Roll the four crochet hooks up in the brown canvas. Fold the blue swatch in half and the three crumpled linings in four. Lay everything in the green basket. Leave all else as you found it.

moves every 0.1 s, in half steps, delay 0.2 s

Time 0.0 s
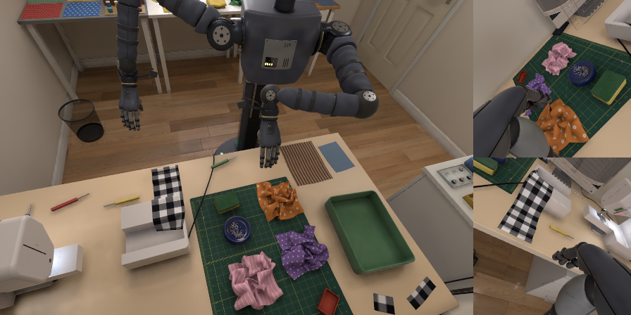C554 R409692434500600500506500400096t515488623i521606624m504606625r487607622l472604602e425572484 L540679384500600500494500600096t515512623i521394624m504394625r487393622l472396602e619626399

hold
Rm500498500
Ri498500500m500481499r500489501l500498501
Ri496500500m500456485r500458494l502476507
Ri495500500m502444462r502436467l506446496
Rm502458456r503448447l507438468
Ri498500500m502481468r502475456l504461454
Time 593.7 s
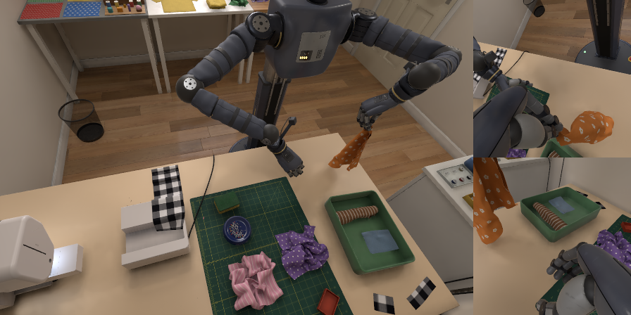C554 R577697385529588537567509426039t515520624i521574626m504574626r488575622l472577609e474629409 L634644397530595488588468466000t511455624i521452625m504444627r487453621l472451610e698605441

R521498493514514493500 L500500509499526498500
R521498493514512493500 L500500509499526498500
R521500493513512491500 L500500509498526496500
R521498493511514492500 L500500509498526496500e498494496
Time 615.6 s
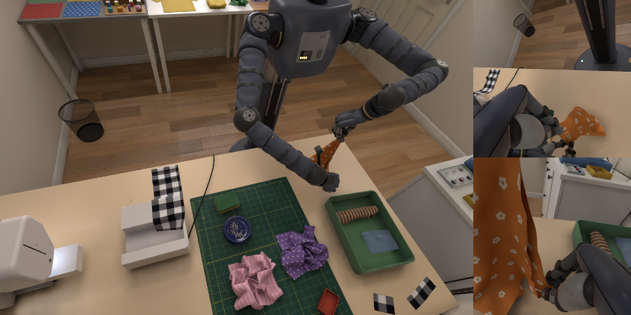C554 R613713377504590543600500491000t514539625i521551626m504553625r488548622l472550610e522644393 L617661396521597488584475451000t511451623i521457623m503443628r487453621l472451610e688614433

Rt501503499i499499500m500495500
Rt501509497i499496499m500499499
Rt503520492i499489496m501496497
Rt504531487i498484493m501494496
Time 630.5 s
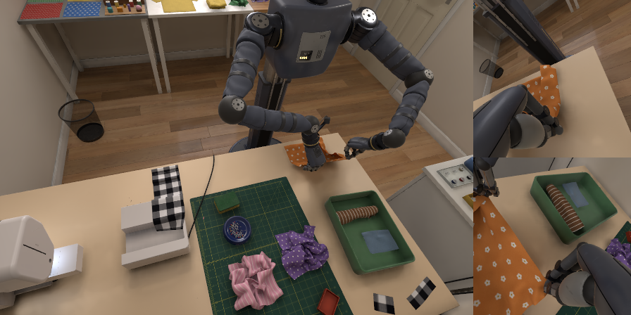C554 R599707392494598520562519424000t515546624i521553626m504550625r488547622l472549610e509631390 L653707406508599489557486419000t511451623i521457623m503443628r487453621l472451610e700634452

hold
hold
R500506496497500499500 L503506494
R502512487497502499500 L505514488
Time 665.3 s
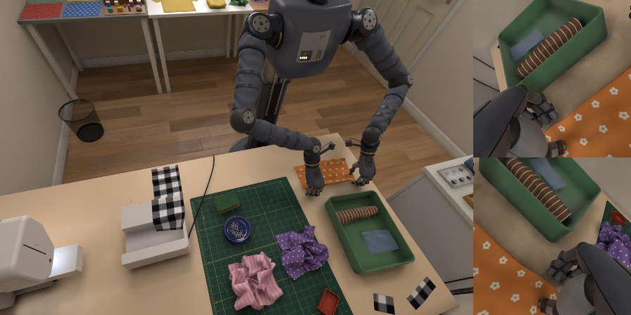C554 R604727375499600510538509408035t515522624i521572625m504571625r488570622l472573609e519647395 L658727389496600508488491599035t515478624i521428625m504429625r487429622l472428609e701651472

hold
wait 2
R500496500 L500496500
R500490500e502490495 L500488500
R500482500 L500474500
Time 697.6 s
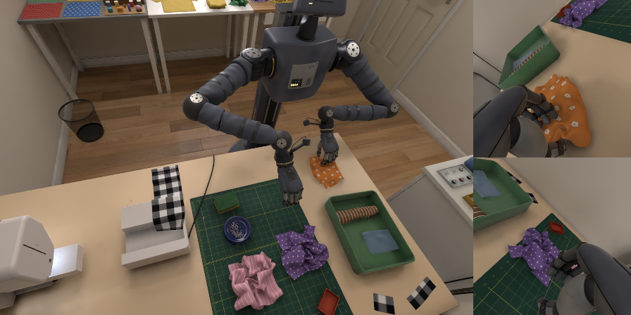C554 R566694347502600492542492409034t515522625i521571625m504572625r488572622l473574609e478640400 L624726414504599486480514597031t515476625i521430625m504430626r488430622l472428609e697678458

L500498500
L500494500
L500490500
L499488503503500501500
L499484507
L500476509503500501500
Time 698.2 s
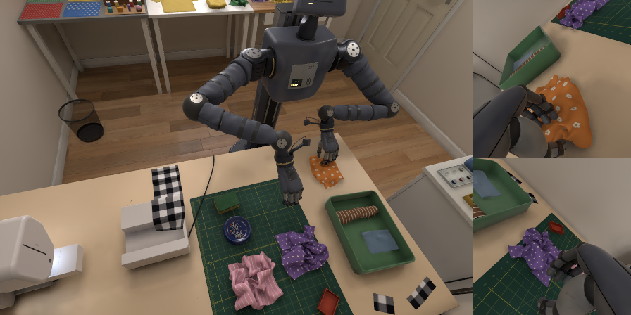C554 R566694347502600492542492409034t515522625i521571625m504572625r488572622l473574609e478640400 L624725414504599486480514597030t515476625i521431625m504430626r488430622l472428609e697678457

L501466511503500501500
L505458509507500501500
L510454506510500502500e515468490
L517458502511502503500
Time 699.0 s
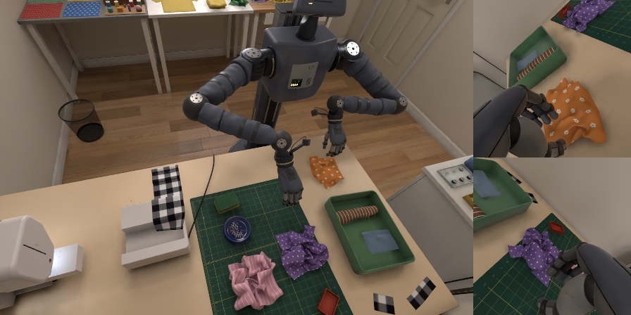C554 R566694347502600492542492409034t515522625i521571625m504572625r488572622l473574609e478640400 L626711417501600495481505598030t515476625i521431625m504430626r488430622l472428609e701670457

hold
L500498500
R500502500 L500494500
Re502492499 L500488500e499488498
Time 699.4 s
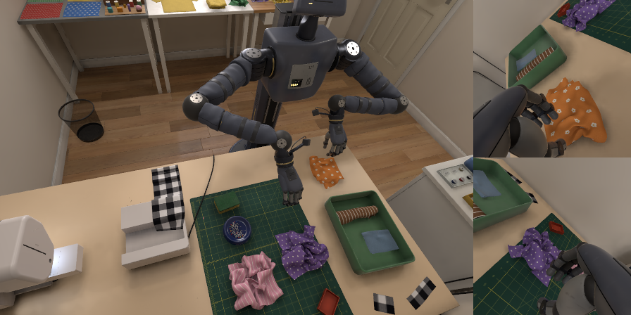C554 R566694347502600492542492409034t515522625i521571625m504572625r488572622l473574609e478640400 L627711417501600496481504598030t515476625i521431625m504430626r488430622l472428609e701670457

Re502486499 L500480500e500478500
Re502484499 L500474500e500472500
Re502482499 L501470502e498470501
Re504480498 L500466500e498466501
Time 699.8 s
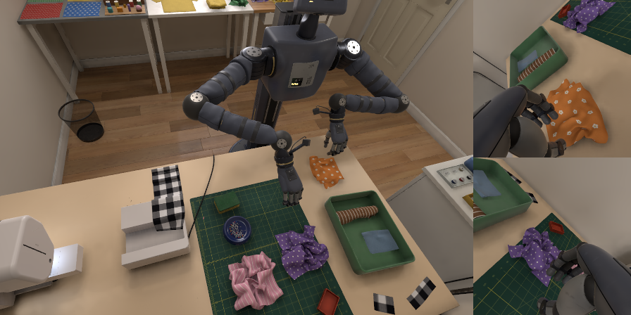C554 R566694347502600492542492409034t515522625i521571625m504572625r488572622l473574609e479638400 L627708417501600496481504598030t515476625i521431625m504430626r488430622l472428609e701666456

Re504478498 L500462500e498462501
Re504478498 L500460500e500460500
Re504478498 L500458500e500460500
Re504478500 L500460500e500460500
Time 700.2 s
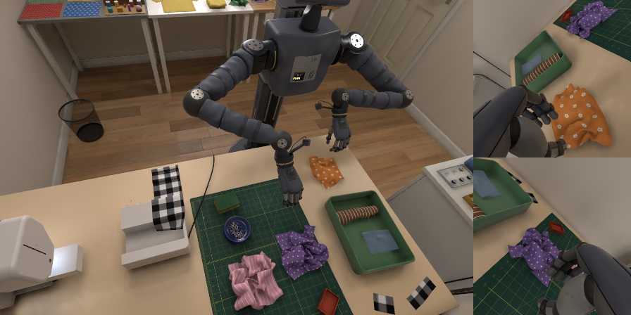C554 R566694347502600492542492409034t515522625i521571625m504572625r488572622l473574609e479633400 L627700417501600496481504598030t515476625i521431625m504430626r488430622l472428609e701658456

Re506478499 L498462501e500460500
R501500502e506478499 L500464500e500462500
Re504480500 L500470500e500468500
Re504486500 L501476502e500476500
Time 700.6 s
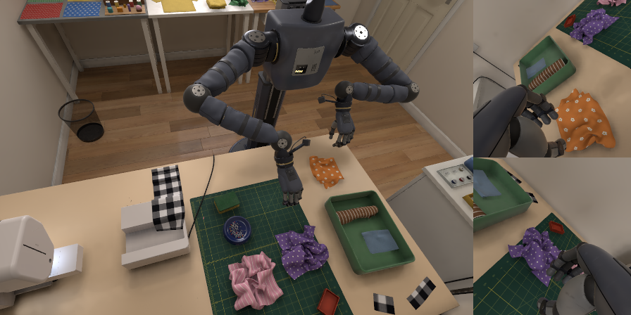C554 R566694347502600492542492409034t515522625i521571625m504572625r488572622l473574609e480628399 L626691417501600496481504598030t515476625i521431625m504430626r488430622l472428609e701649456

R500498500e503490501 L501480502e500482500
Re502492499 L500486500e500488500
Le500494500
hold
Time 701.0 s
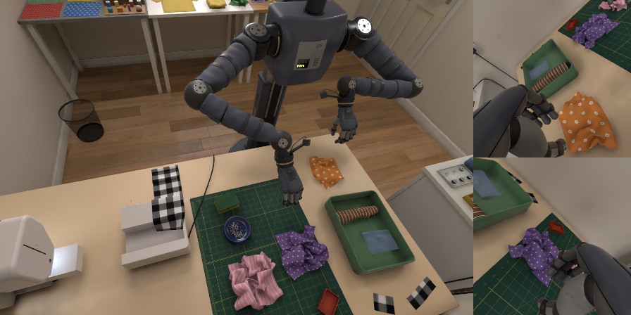C554 R566694347502600492542492409034t515522625i521571625m504572625r488572622l473574609e481626399 L627687417501600496481504598030t515476625i521431625m504430626r488430622l472428609e701645456

hold
hold
R505500504500496500500 L504500500500504500500
R508502511500492500500 L508504498500506500500
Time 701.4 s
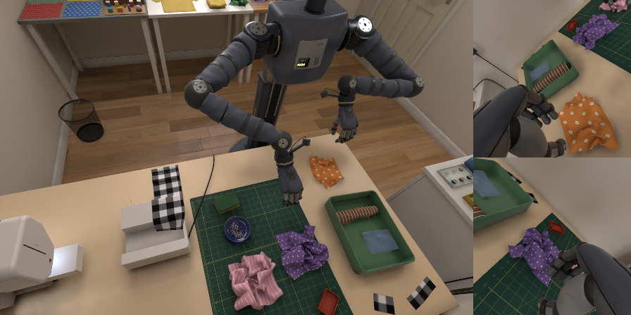C554 R566694347502600492542492409034t515522625i521571625m504572625r488572622l473574609e481625399 L627686417501600496481504598030t515476625i521431625m504430626r488430622l472428609e701645456

R515506519502486499500 L513508495500510500500
R519508524503480501500 L520510494501516502500
R527510531503474501500 L525512492502520504500
R532510535504470500500 L528514490502522504500
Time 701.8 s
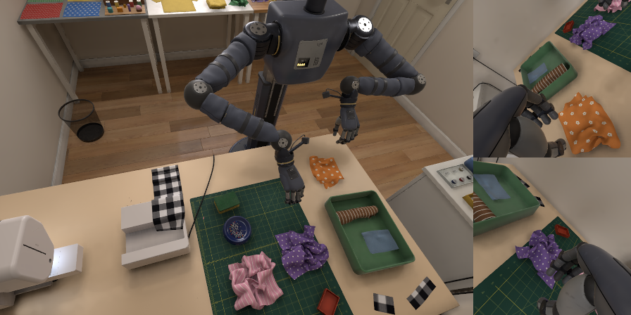C554 R569696351503600493550493414034t515522625i521571625m504572625r488572622l473574609e481626399 L629688416500600497489504599030t515476625i521431625m504430626r488430622l472428609e705642462

R533512537504470500500 L531514491501524502500
R533512537504470500500 L529514491501524502500
R531512538504468500500 L528516490502524504500
R533510537504468500500 L530516489502524504500
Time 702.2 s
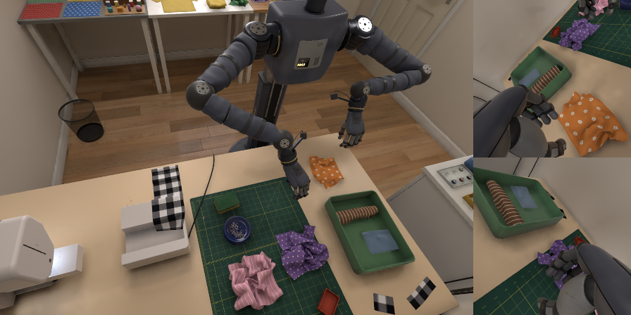C554 R576698359504600497568495427034t515522625i521571625m504572625r488572622l473574609e483626398 L635691414498600498506502600030t515476625i521431625m504430626r488430622l472428609e712637472

R533512537504470500500 L530514489502524504500
R533512537504470500500e526490484 L528514490502524504500
R531512538504470500500e527488483 L528516490501524502500
R532512535504468500500 L530516489501524502500
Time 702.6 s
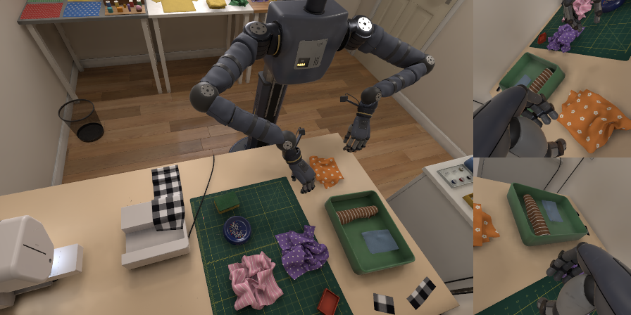C554 R583701367504600501583497445034t515522625i521571625m504572625r488572622l473574609e487625395 L641694411496600500524501597030t515476625i521431625m504430626r488430622l472428609e715632480

R532514535504468500500 L530514489502524504500
R533512537504470500500 L530514489502524504500
R531512538504470500500 L528514490501524502500
R533512537504470500500 L528516490501522502500
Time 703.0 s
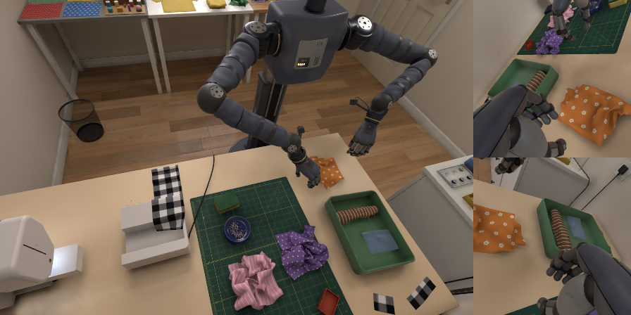C554 R590704375503600505594499466034t515522625i521571625m504572625r488572622l473574609e494623391 L648698409494600502541500591030t515476625i521431625m504430626r488430622l472428609e717628483

R528510533504472500500 L525514492501520502500
R524510528503478501500 L521510493501518502500e501484493
R517506520503484501500 L517506493501514502500
R512504514502488499500e517494493 L511504494501508502500
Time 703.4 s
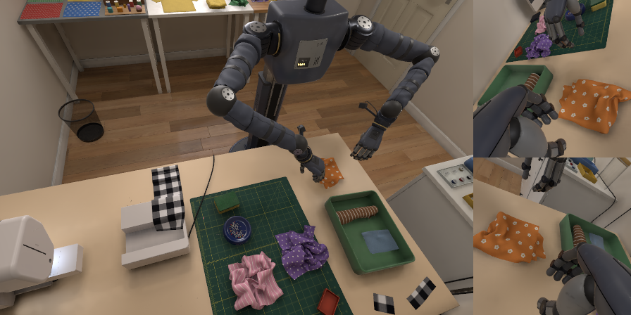C554 R597706382501600508599500485034t515522625i521571625m504572625r488572622l473574609e501622388 L653701407493600504555500584030t515476625i521431625m504430626r488430622l472428609e717625483

R505502506e507494496
Re502498499
hold
hold
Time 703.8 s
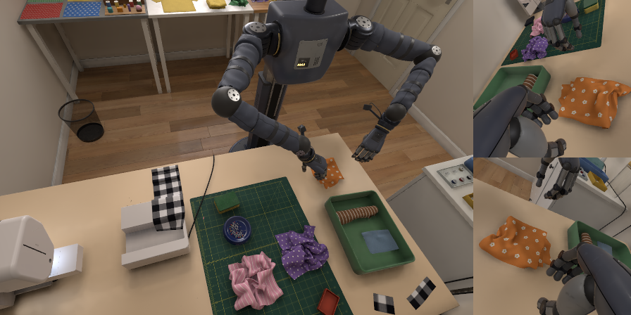C554 R598707384501600508600500491034t515522625i521571625m504572625r488572622l473574609e504621387 L654701406493600505558500582030t515476625i521431625m504430626r488430622l472428609e717624482

hold
hold
L501500497498504501500
L499500494496506502500
L497502490496510505500
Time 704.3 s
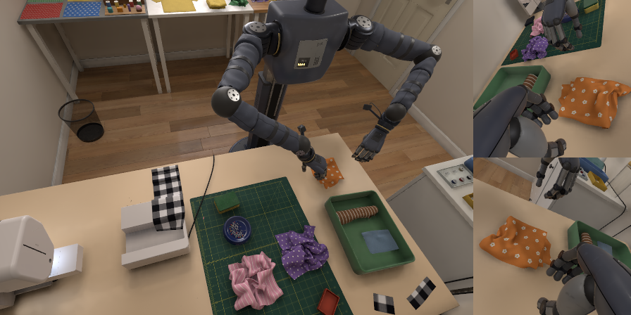C554 R598707384501600508600500490034t515522625i521571625m504572625r488572622l473574609e504621387 L654701406493600505558500582030t515476625i521431625m504430626r488430622l472428609e717624482

L495504487492514506500
L497506481490518507500
L495510478489520510500
L493512479489520510500
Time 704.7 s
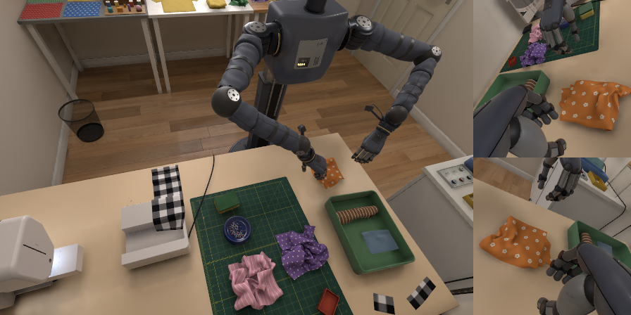C554 R598707384501600508600500490034t515522625i521571625m504572625r488572622l473574609e504621387 L654702404490599502563505577030t515476625i521431625m504430626r488430622l472428609e717625481

L493516481488520511500
L493518481487522509500
L493522483487522509500
L492524484488520511500
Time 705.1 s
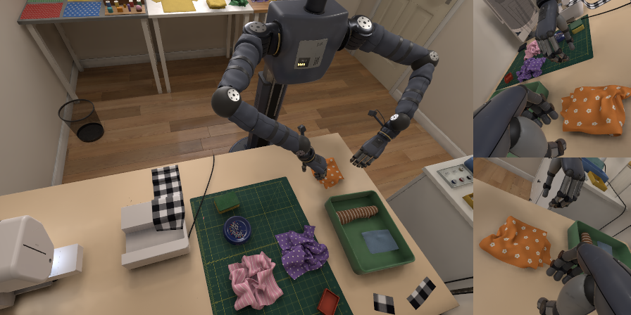C554 R598707384501600508600500490034t515522625i521571625m504572625r488572622l473574609e504621387 L652705399481598495574517565030t515476625i521431625m504430626r488430622l472428609e715632478

L491528487488520511500
L489530488487522509500
L488530490487522509500
L489532492488520511500
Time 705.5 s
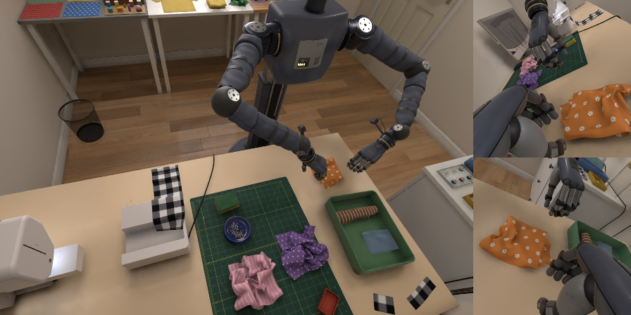C554 R598707384501600508600500490034t515522625i521571625m504572625r488572622l473574609e504621387 L650710395473596490582528550030t515476625i521431625m504430626r488430622l472428609e711641476

L489534492489518510500
L488538495490516507500e476536481
L487540496493512504500e478528480
L487538498496506502500
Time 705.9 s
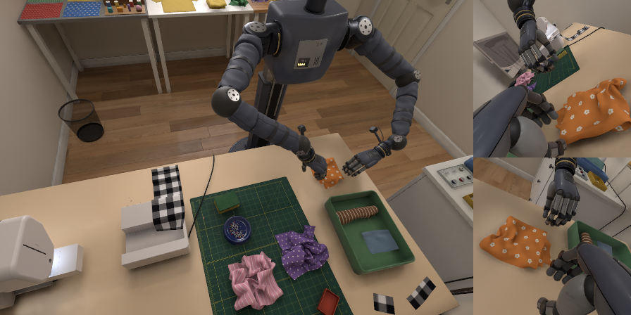C554 R598707384501600508600500490034t515522625i521571625m504572625r488572622l473574609e504621387 L647717393464592487585538535030t515476625i521431625m504430626r488430622l472428609e706650473

L490532498
L495524498
L497516499
L500508500
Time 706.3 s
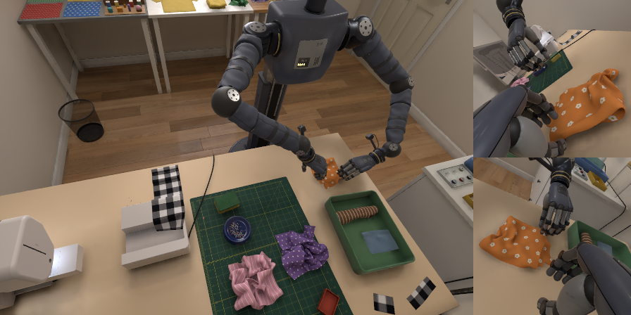C554 R598707384501600508600500490034t515522625i521571625m504572625r488572622l473574609e504621387 L645725393462591486586541531030t515476625i521431625m504430626r488430622l472428609e703655471

hold
hold
Lt500494500i500504500m500506500r500506500l500505500
L503502501
Li500504500m500506500r500506500l500505500
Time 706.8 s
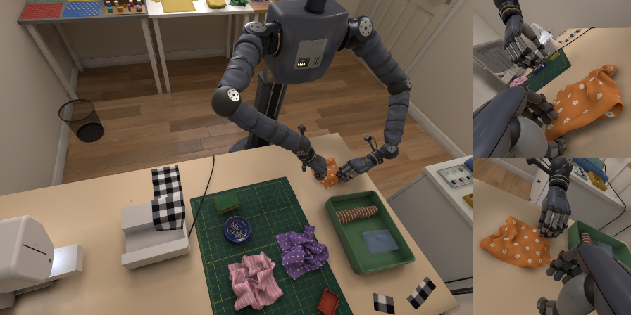C554 R598707384501600508600500490034t515522625i521571625m504572625r488572622l473574609e504621387 L644726393462591486586540531030t515475625i521431625m504430626r488430622l472428609e702655470

L504500503t500495500i500504500m500506500r500506500l500505500
Lt500496500i500504500m500506500r500506500l500506500
L503500501t500495500i500504500m500506500r500506500l500506500
L503500501t500495500i500505500m500506500r500506500l500506500
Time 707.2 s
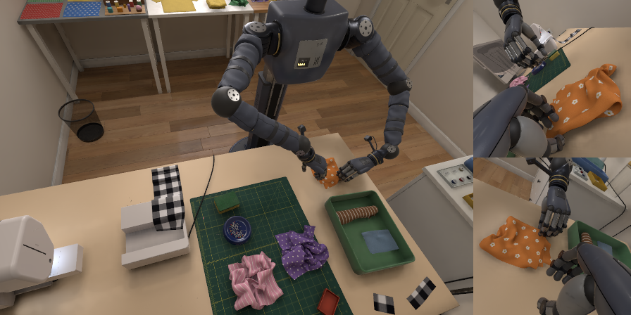C554 R598707384501600508600500490034t515522625i521571625m504572625r488572622l473574609e504621387 L645727393462591486586540531016t515469625i521436625m504438626r488438622l472435609e702655471

L503500501t500495500i500505500m500506500r500506500l500506500
L505500502t500495500i500505500m500506499r500506500l500506500
Lt500495500i500505500m500506499r500506499l500506500
Lt500495500i500505500m500506500r500506499l500506500
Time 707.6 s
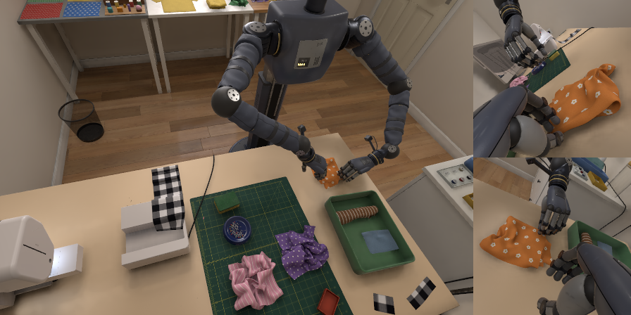C554 R598707384501600508600500490034t515522625i521571625m504572625r488572622l473574609e504621387 L646727393462591486586540531004t515463625i521442625m504446626r488446622l472443610e703655471

Lt500493500i500506500m500505500l501505500
Lt500492499i500507499
Lt500493499i500507499m500503499
Lt500495498i500503499
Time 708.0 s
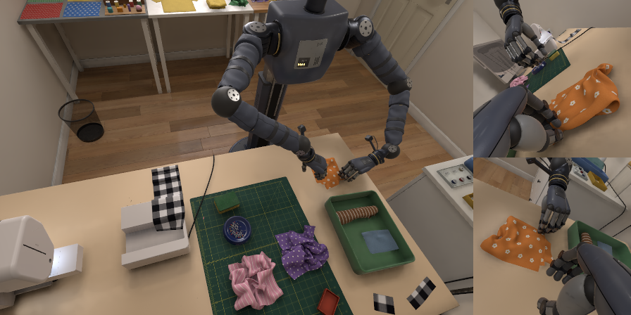C554 R598707384501600508600500490034t515522625i521571625m504572625r488572622l473574609e504621387 L646727393462591486586540531000t515460625i521446626m504451626r487452621l472449610e703655471

Lt501487496i499508497m501504498
Lt502479493i499511496m501506497
Lt502477492i499511496
hold
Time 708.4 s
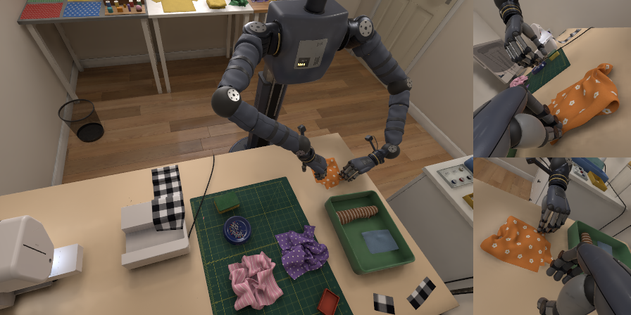C554 R598707384501600508600500490034t515522625i521571625m504572625r488572622l473574609e504621387 L646727393462591486586540531000t514458626i521450625m504453626r488453621l473451610e703655471

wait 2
L499498503
L500494504501500497500
L499486507500500496500
L497480508499500494500
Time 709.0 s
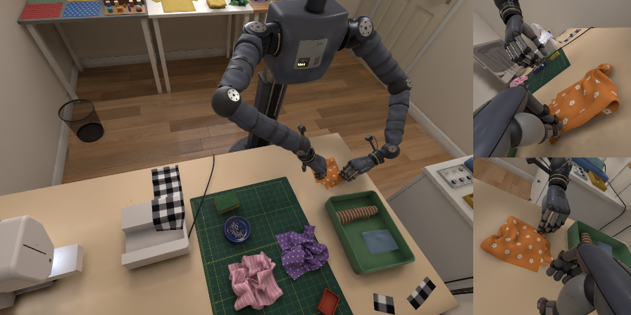C554 R598707384501600508600500490034t515522625i521571625m504572625r488572622l473574609e504621387 L646727394462592486586540531000t514456625i521450626m504453626r488453621l473451610e703655472

L495476512498500492500t503479492
L495474512498500492500
L495472512498500492500
L498472513498500492500e519468506
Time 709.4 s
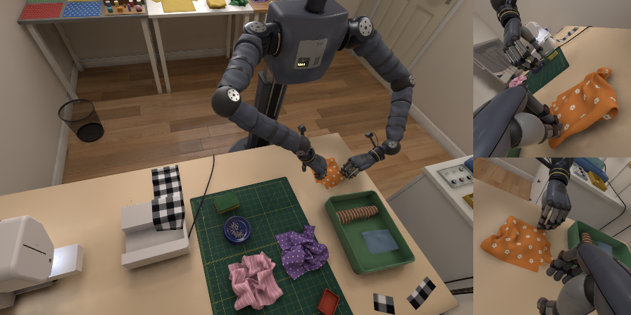C554 R598707384501600508600500490034t515522625i521571625m504572625r488572622l473574609e504621387 L646722396467593485588536530000t514456625i521450626m504453626r488453621l473451610e706651474

L498472513498500492500t501501499i500500499m500497499r500496500l500496500
L496472513500500491500
L495476512500500491500i500501499
L496478509499500494500t501497499i499503499m501500500
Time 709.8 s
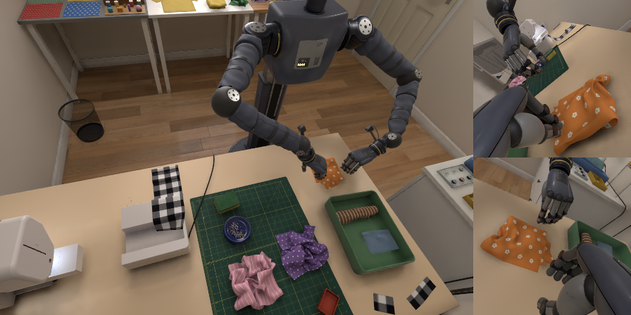C554 R598707384501600508600500490034t515522625i521571625m504572625r488572622l473574609e504621387 L645716398473595484590531530000t514457625i522448626m504451625r488451621l473449610e710644475

L499484507498500496500t501494498i499504499
L500490504501500497500m500501500
L499496503501500497500t501495499
Lt501496499
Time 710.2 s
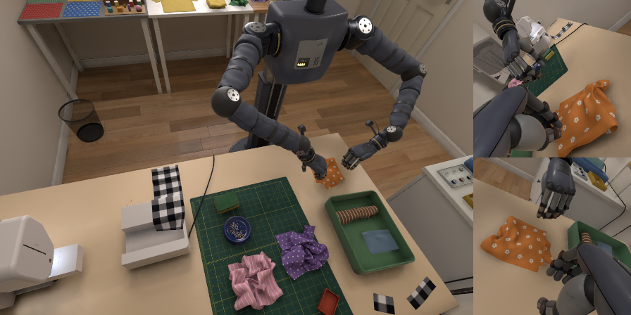C554 R598707384501600508600500490034t515522625i521571625m504572625r488572622l473574609e504621387 L645712400477596483591527530000t514457624i521448626m504450625r488449621l473447610e712641476

L500500500t501497499i500503499
hold
hold
hold
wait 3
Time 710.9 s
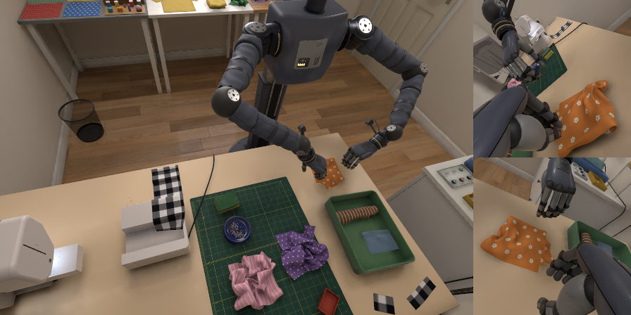C554 R598707384501600508600500490034t515522625i521571625m504572625r488572622l473574609e504621387 L645712400478596483592526530000t514457624i522448626m504450625r488449621l473447610e712640476

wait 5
L500500500500496500500t500498499i500502500
L500498500502490499500t500504499i500496500m500494500r500494501l499494500
L499498498505484497500t500514500i500489500m500486500r500487501l499487500
L496500497507480496500t500518500i501483501m500482501r500483500l500485500
L498502496509474495500i500485500m500486500l500491500
L498502496510468493500r500493500l501492499
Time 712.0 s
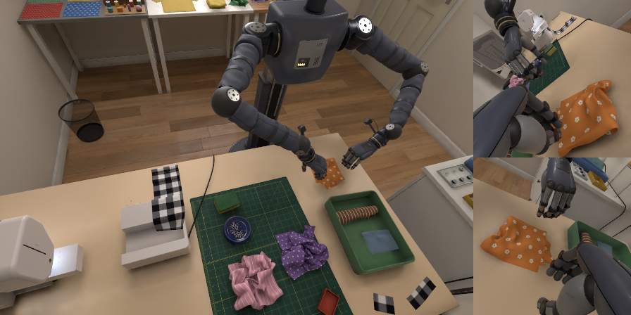C554 R598707384501600508600500490034t515522625i521571625m504572625r488572622l473574609e504621387 L645712400481597484589524539008t514465624i522442626m504441625r487440622l472438610e713638476

L498502496510466493500t501502500i499498499e506456477
L496500497511468494500r500499500e501472479
L498502496512468496500l500499500
L497504495511466494500
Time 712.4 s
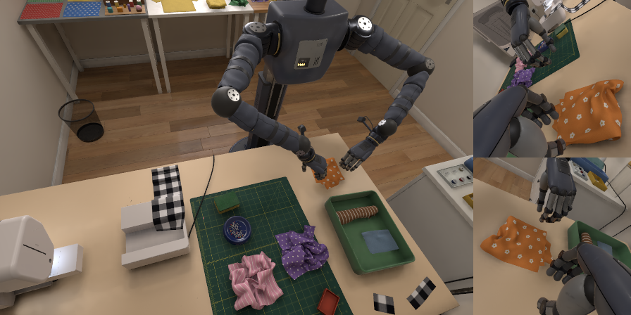C554 R598707384501600508600500490034t515522625i521571625m504572625r488572622l473574609e504621387 L645713399489599487579516559030t515476624i521431626m504431625r487431622l473428609e713632473

L499504494510466493500
L499504494510466493500
L499504494511466494500
L499504494511466494500
